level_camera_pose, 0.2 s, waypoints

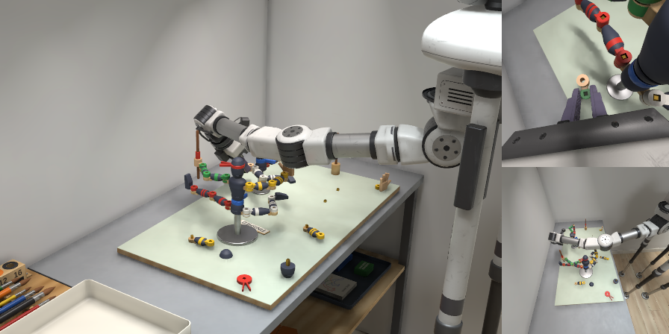R -13 790 1896, 46 81 36, 62 0 -79, 18. Base. Camera 866, 0 38 92, 100 -1 0
R497697724546581536562500421018 B500500500

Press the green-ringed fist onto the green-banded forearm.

R501687732546580538565500424000
